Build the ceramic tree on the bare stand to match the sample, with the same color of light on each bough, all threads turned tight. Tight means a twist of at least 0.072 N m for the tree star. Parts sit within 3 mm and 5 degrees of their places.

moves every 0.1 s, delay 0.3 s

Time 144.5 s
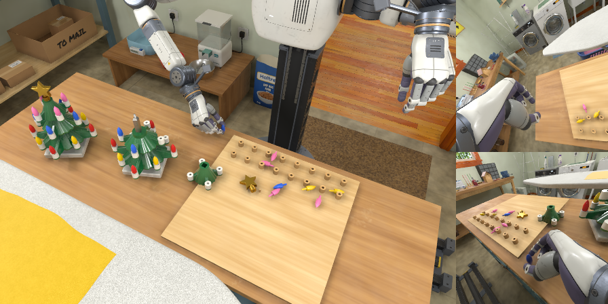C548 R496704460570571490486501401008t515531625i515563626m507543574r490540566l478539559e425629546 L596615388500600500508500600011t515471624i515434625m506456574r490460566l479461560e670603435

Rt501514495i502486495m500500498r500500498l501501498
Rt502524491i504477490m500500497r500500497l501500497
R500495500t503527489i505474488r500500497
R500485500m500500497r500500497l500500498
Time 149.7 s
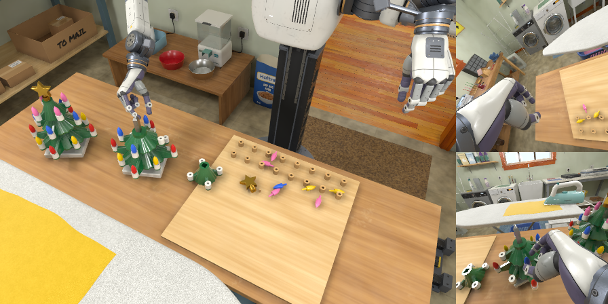C548 R436672445543574448427495432012t515528624i515566626m506544572r490540564l478539556e424612564 L596615388500600500508500600011t515471624i515434625m506456574r490460566l479461560e670603435

R557505475504484511500l501500502
R558507475503484511500l500500501
R557508475503485510500e500504446
R556509475503485509500e504501442
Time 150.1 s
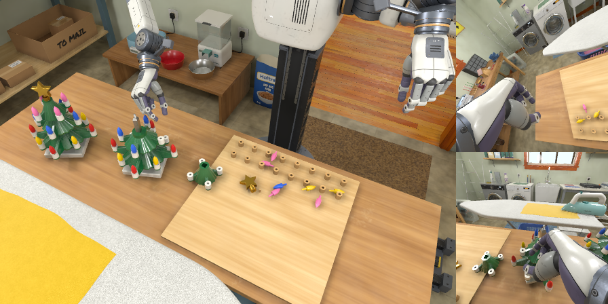C548 R452671439541582460443489419012t515528624i515566626m506543574r490540566l479539559e423610556 L596615388500600500508500600011t515471624i515434625m506456574r490460566l479461560e670603435

R556510474503485510500e507499440
R557511474503485510500e512501438
R556512475503486510500e517502438
R556513475503486510500e522500437
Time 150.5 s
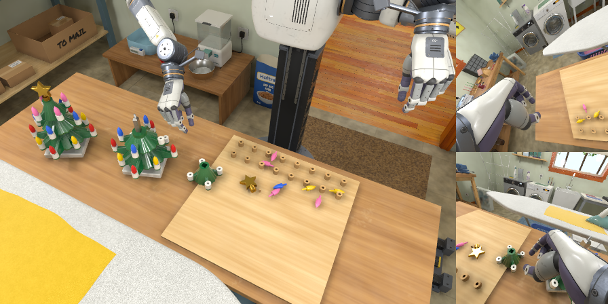C548 R474674430537589472462486408012t515528624i515566626m506543574r490540566l479539559e422611536 L596615388500600500508500600011t515471624i515434625m506456574r490460566l479461560e670603435

R556513474503486510500
R555514475503485510500
R555514475503485509500e536496443
R555515475503485510500
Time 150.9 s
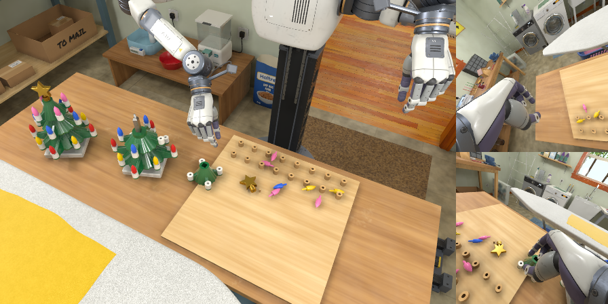C548 R495679421529594482483487402012t515528624i515566626m506543574r490540566l479539559e428611512 L596615388500600500508500600011t515471624i515434625m506456574r490460566l479461560e670603435

R555516475503486510500
R555518475503485510500e551497451
R554520476503485510500e554497456
R550522478502484511500e556499461
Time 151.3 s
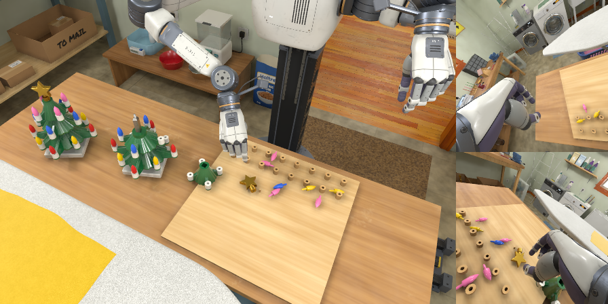C548 R516685411519598491504490401012t515528624i515566626m506543574r490540566l479539559e442610489 L596615388500600500508500600011t515471624i515434625m506456574r490460566l479461560e670604435

R542524481502485510500e549510471
R528523487502488508500e534517483
R515522494502493505500
R504515498
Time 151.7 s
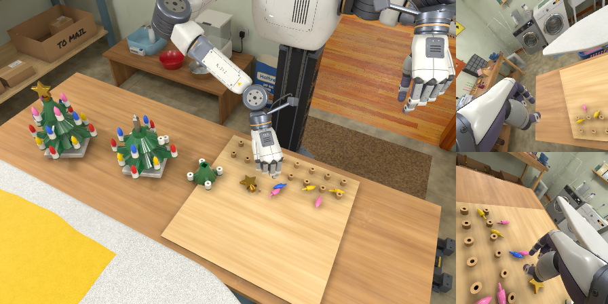C548 R536694402506600498525496403012t515528624i515566626m506543574r490540566l479539559e463610472 L596615388500600500508500600011t515471624i515434625m506456574r490460566l479461560e670603435

hold
R499502500499500500500
hold
hold
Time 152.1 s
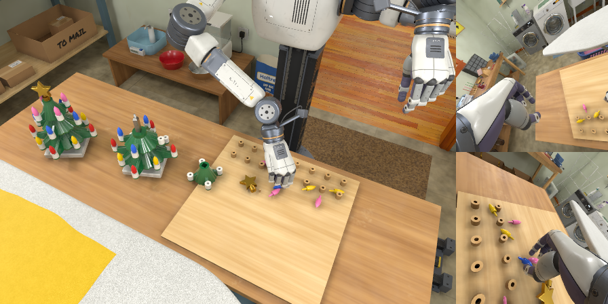C548 R541701400500600501534500406012t515528624i515566626m506543574r490540566l479539559e473615467 L596615388500600500508500600011t515471624i515434625m506456574r490460566l479461560e670603435

R500505500500499500500
R500510500
R500514500
R501512500
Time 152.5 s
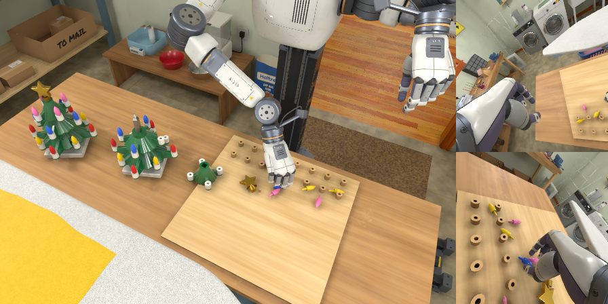C548 R541701400500600500534500406012t515528624i515566626m506543574r490540566l479539559e473616467 L596615388500600500508500600011t515471624i515434625m506456574r490460566l479461560e670603435

R500508500
hold
hold
hold
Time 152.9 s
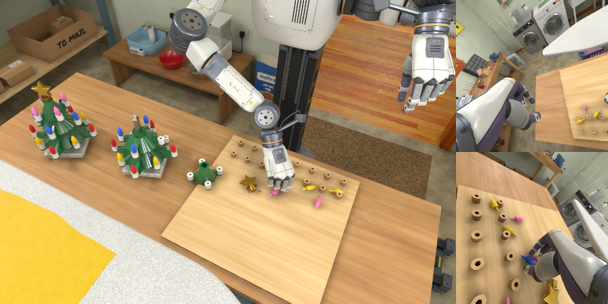C548 R541705400500600500535500406012t515528624i515566626m506543574r490540566l479539559e473619467 L596615388500600500508500600011t515471624i515434625m506456574r490460566l479461560e670603435

Rt500499500
Rt500505500i500495500
hold
Ri501494500
R500502501501500500500t500507498i501490497
Rt502521492i504476491m500500497r500501498l500500498
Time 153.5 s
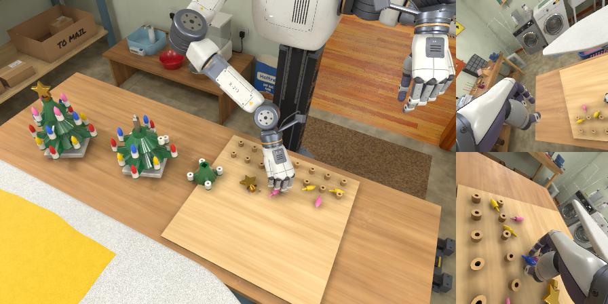C548 R541705400500600499535499406011t515529624i515565626m506543574r490540566l479539559e473619467 L596615388500600500508500600011t515471624i515434625m506456574r490460566l479461560e670603435

R500502501t503525490i505475489r500500497l501500497
R500496501t502520492i504480492m500500497r500500497
R499486501t502518493i504482493m500500497r500500497l501501497
R497476501498499503500t502517494i503483494m500500497r500500497e496480499
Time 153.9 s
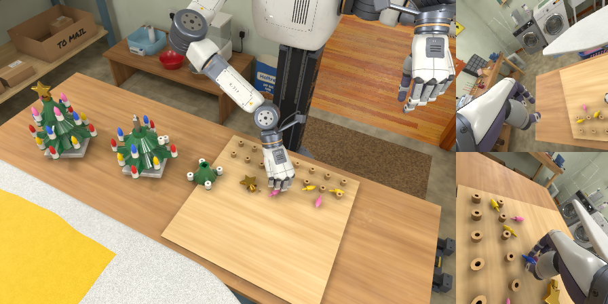C548 R541706400500600500535500406002t515535624i516559625m506543574r490540565l478539559e473619467 L596615388500600500508500600011t515471624i515434625m506456574r490460566l479461560e670603435

R492473502495498508500t502515495i500484494m500500497r500500497l500500498
R486475506493497512500t503513496i500486495m500500497r500500497l500500498
R477477509491497515500t503511497i501488496m500500497l500500498e484485507
R469477511490496517500t502509498i501490497m500500497r500501497l500501498e479488510
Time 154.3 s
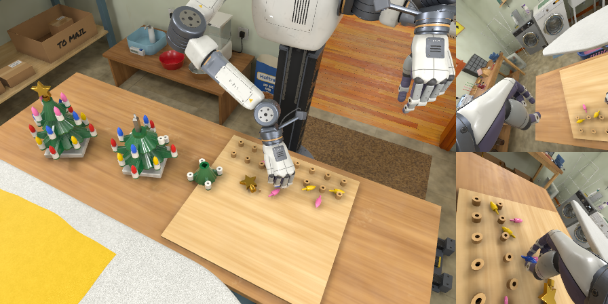C548 R541701400499600499535500406001t515536623i519559625m506544570r490540561l479540555e472616467 L596615388500600500508500600011t515471624i515434625m506456574r490460566l479461560e670603435

R464478513489496518500t502508498i500492498m500500497l500501498
R463480513490496517500t501506498i500494498e476489513
R461481513490496517500t501505499i500496499m500501499r499502499e474494516
R459483514490496518500t501503499i501498499m500501501r499501501l500500501
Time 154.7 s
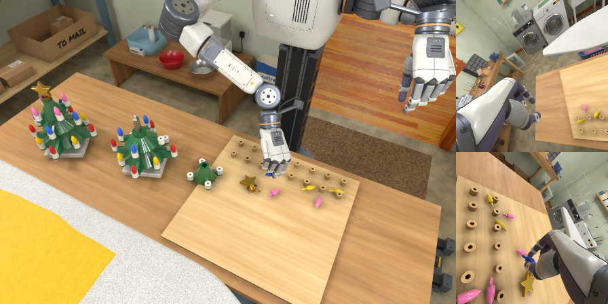C548 R532692403481597488539496408002t515534624i516559625m506544566r490540558l479540553e467609469 L596615388500600500508500600011t515471624i515434625m506456574r490460566l479461560e670603435

R458483515489497518500t501502499i500499499m500500503r500500502l500500502
R457484515490497518500m500499504r500499503l501499503
R457485515490497517500t500504499i500497499m500499504r500499503l501499503e481485517
R456486514490496518500t500508498i501492498m500500502r500500502e480485519
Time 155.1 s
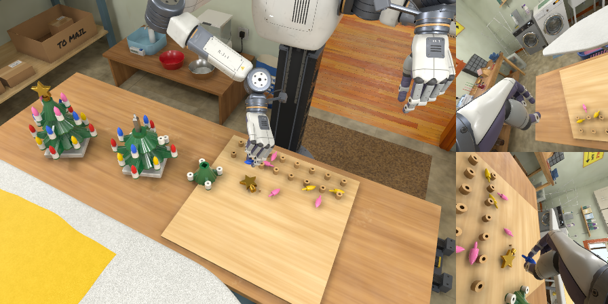C548 R517684407461588473546493411004t516533624i516559626m506544564r490542557l478541552e457606475 L596615388500600500508500600011t515471624i515434625m506456574r490460566l479461560e670603435

R456487514490496517500t501515495i502486495m500501499r500501500l500501500e481489520
R456489514490496517500t502519493i504480493m500500497r500501498l500501498e476498525
R455489514490496517500t502518494i503483494m500500497r500501497e468513535
R455491515490496518500t501516494i502484494m500500497l500501498e465526542
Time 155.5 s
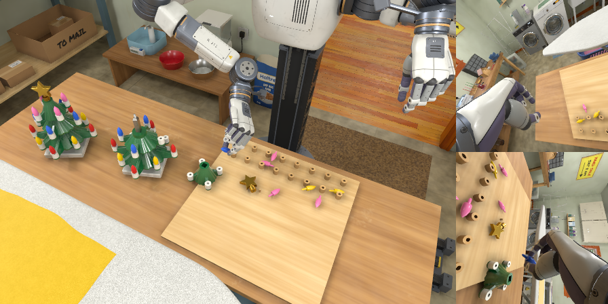C548 R500677412444572459551492415003t516534624i516560625m506543569r490541561l479540555e449600482 L596615388500600500508500600011t515471624i515434625m506456574r490460566l479461560e670603435

R455491515489497518500t501514495i500486494r500501497l500501498e467529546 Le500499500
R455492515489497518500t501511496i501489496m500501498e473526546
R456494514489496517500t501509497i501491497m500501498e475524550
R457496513489496517500e480521548
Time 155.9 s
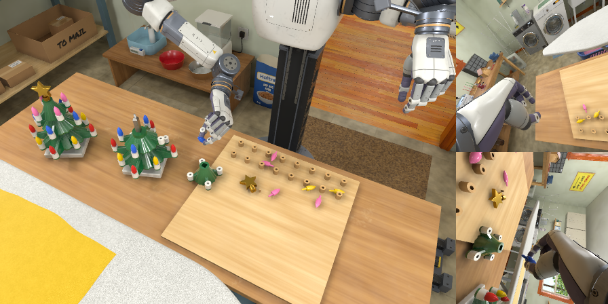C548 R482672417432552448558493419002t516535624i516559625m507544565r490542558l478541553e438604495 L596615388500600500508500600011t515471624i515434625m506456574r490460566l479461560e670603435

R457499512489496518500t501510497e484521547
R463503511490497517500e490520538
R470509509491497516500e495518526
R481514506492497512500e499513511
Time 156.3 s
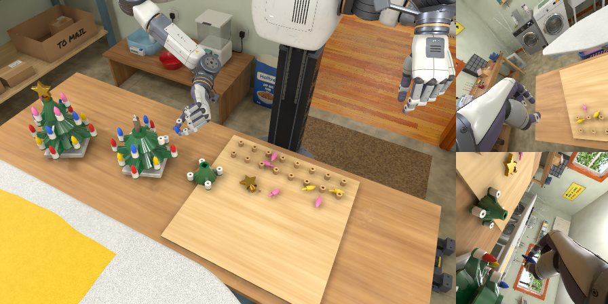C548 R465668423426527439563496422003t516534624i516559625m507545563r490543556l478542551e428613513 L596615388500600500508500600011t515471624i515434625m506456574r490460566l479461560e670603435

R491517503495498507500e502513501
R498513500498499503500
R501507499
hold
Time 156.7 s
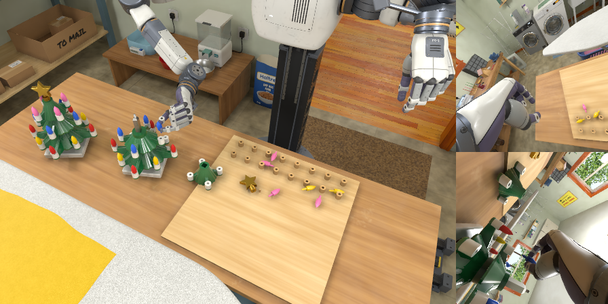C548 R453670426425503434566500425003t516534624i516559625m507545563r490543556l478542551e425619524 L595615388500600500508500600011t515471624i515434625m506456574r490460566l479461560e670603435

hold
hold
R500503500
R500506500500500501500e501507502
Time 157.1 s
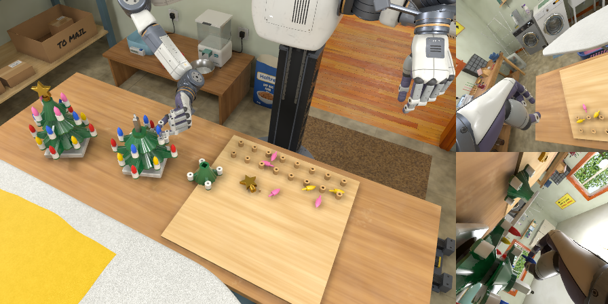C548 R452674426426500433567500426003t516534624i516559625m507545563r490543556l478542551e426622524 L596615388500600500508500600011t515471624i515434625m506456574r490460566l479461560e670603435

R500510500e502512503
R500511500e502513504
R500511500
R500510500
R500506500
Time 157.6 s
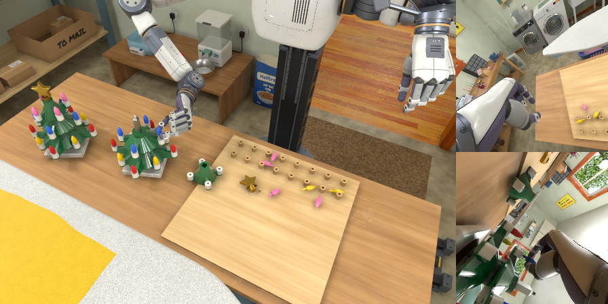C548 R452676426426500433567501426003t516534624i516559625m507545563r490543556l478542551e426624524 L596615388500600500508500600011t515471624i515434625m506456574r490460566l479461560e670603435

hold
hold
Rt501508498i501493498
Rt500503499i500498499
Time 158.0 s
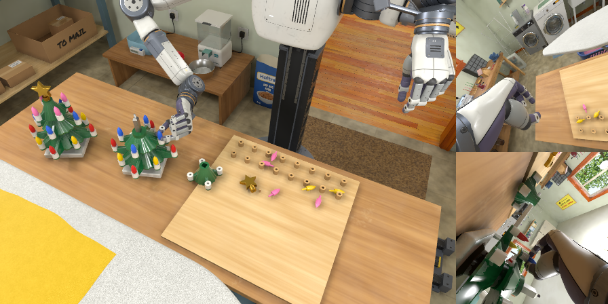C548 R452679426426499433567501426003t515534624i516559625m507545563r490543556l478542551e427627524 L596615388500600500508500600011t515471624i515434625m506456574r490460566l479461560e670603435

R500501500t500499500i500501500
Rt500497500i500503500
Rt500495500i499505500
Rt500483500i499518500m500499505r500499502l500498503
Rm500499504r500498506l500499503
Ri500511500m500499507r500499504l500499504
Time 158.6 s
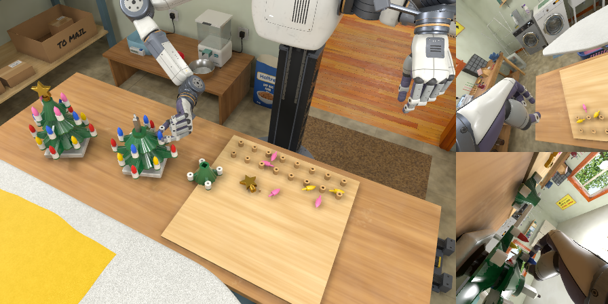C548 R452679426426499433567501426007t515532624i516562625m507545563r490543556l478542551e427627524 L596615388500600500508500600011t515471624i515434625m506456574r490460566l479461560e670603435

Rm500499507
Rm500500506r500500502
Rl500500502
Rm500500502
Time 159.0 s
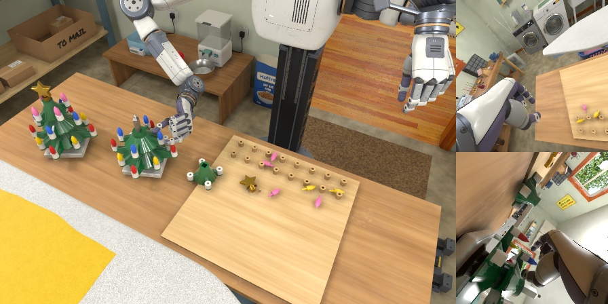C548 R452680426426499433567501426030t515517624i515578625m507544569r490541561l478540555e427627524 L596615388500600500508500600011t515471624i515434625m506456574r490460566l479461560e670603435

R501499501r500500502
R508495507r500500502l501500501
R514490513501500499500r500500502
R516490512504501495500r500500502l501500501
R513492506508502490500r500499501l500499501
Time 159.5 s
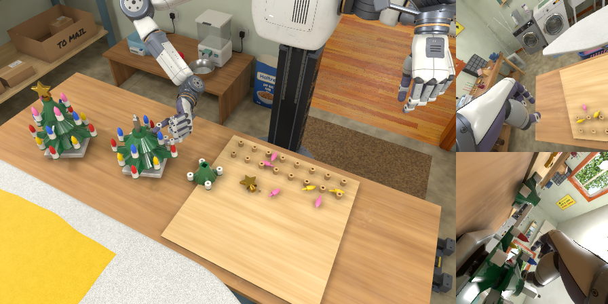C548 R453679426426499433567501426031t515516624i515578625m507543574r490541563l478540557e427627524 L596615388500600500508500600011t515471624i515434625m506456574r490460566l479461560e670603435

R513495498511502485500r500499501e498487496
R514497494512502483500l500499501e498485492
R516498492513502483500
R516499491513502483500
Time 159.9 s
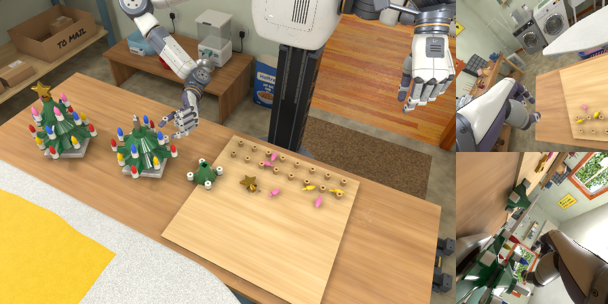C548 R458677430425507434566501425031t515516624i515578625m507543574r490541565l479540558e426626526 L596615388500600500508500600011t515471624i515434625m506456574r490460566l479461560e670603435

R515499489513502482500
R514501488513502482500
R514501488513502482500e503484484
R513502488513502482500e503482484
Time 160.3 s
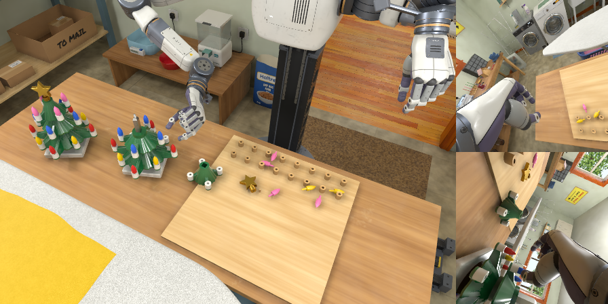C548 R463677428428534440564499423031t515516624i515578625m507543574r490540566l478539559e426621522 L596615388500600500508500600011t515471624i515434625m506456574r490460566l479461560e670603435

R513502487513502482500
R513503487513502482500
R513504487513502483500
R512505487513502483500
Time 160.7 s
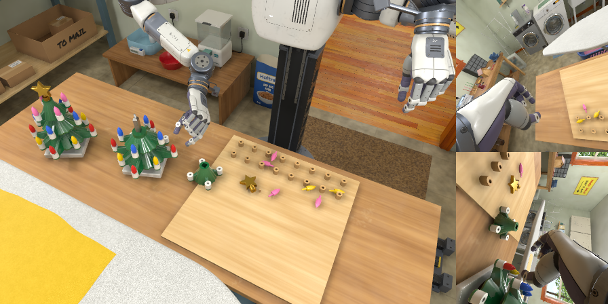C548 R469678423438560449561497421031t515516624i515578625m507543574r490540566l478539559e427615517 L596615388500600500508500600011t515471624i515434625m506456574r490460566l479461560e670603435

R512505487513502482500
R511505487513502482500
R511505487513502482500e510481481
R510506487513502482500
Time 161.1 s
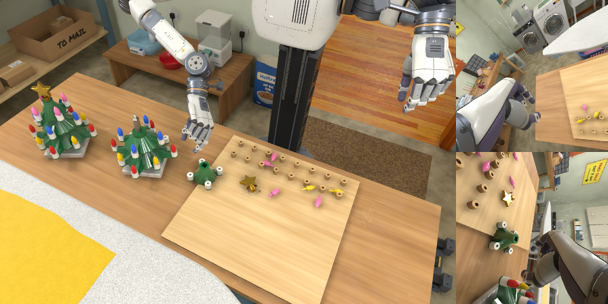C548 R475680419453580463559497419031t515516624i515578625m507543574r490540566l478539559e429610510 L596615388500600500508500600011t515471624i515434625m506456574r490460566l479461560e670603435

R509507487513502482500
R508509489513502482500
R506509490513502483500
R505510492512502484500
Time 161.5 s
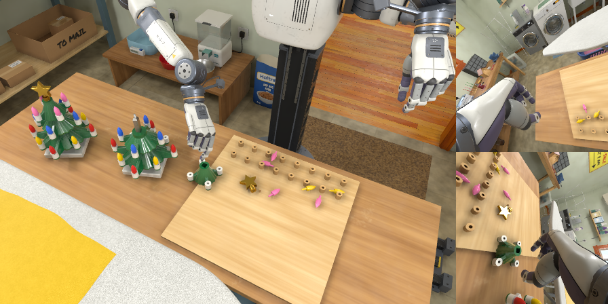C548 R480683414473594479556498417031t515516624i515578625m507543574r490540566l478539559e433603503 L596615388500600500508500600011t515471624i515434625m506456574r490460566l479461560e670602435

R503511495508502489500
R502513499504501493500
R501509500
R500504501501500499500
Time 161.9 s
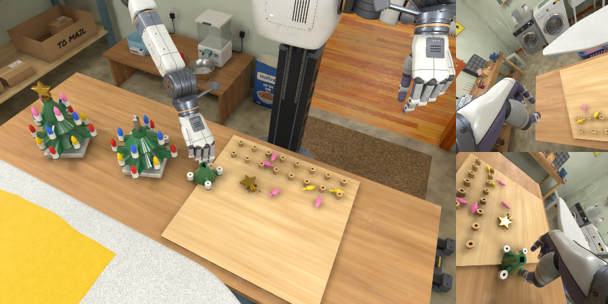C548 R483687411494600496553500416031t515516624i515578625m507543574r490540566l478539559e437601496 L596615388500600500508500600011t515471624i515434625m506456574r490460566l479461560e670603435

R500500500
hold
hold
R501506500
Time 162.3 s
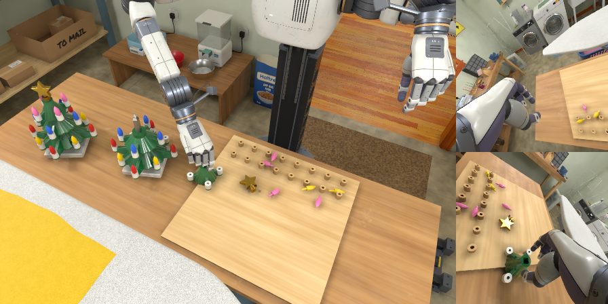C548 R483690411500600500553499415031t515516624i515578625m507543574r490540566l478539559e437605496 L595615388500600500508500600011t515471624i515434625m506456574r490460566l479461560e670603435

R501511500
R501514500
R500511499
R500507500
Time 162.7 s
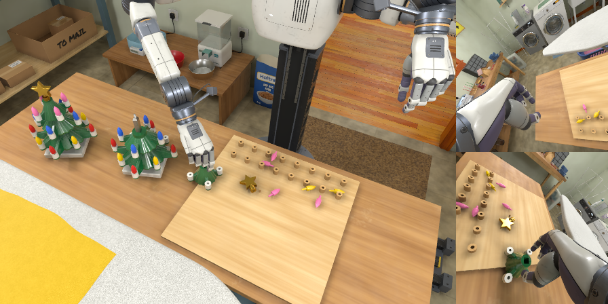C548 R484691411500600500553500415031t515516624i515578625m507543574r490540566l478539559e437606496 L596615388500600500508500600011t515471624i515434625m506456574r490460566l479461560e670603435

R500503500
hold
hold
Rt500505501i500495500
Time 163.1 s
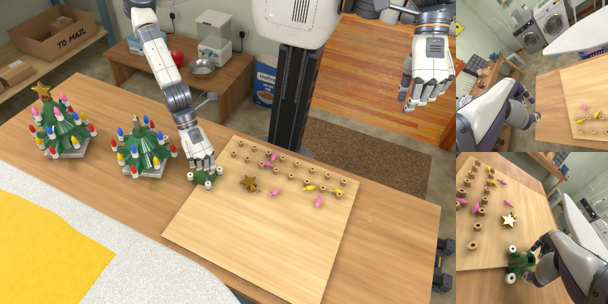C548 R484695411500600500553500415031t515516624i515578625m507543574r490540566l478539559e438609495 L596615388500600500508500600011t515471624i515434625m506456574r490460566l479461560e670603435

hold
Ri500495500
Rt500505500i500495500
Rt500505500i500495500
Rt500505500i500495500
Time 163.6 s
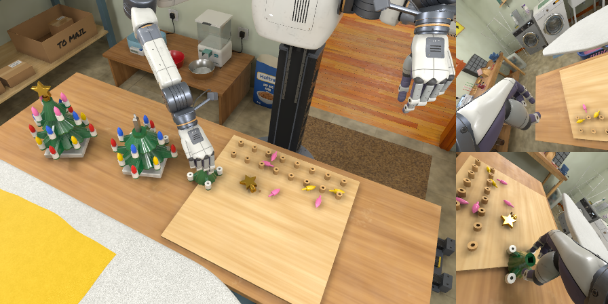C548 R484695411500600500553500415024t515520625i515574625m507543574r490540566l478539559e438609495 L596615388500600500508500600011t515471624i515434625m506456574r490460566l479461560e670603435

Rt500505500i500494500
Rt500506500i500495500
Rt500502499i500498499
Rt501512497i502489497m500500499r500500499l501500499
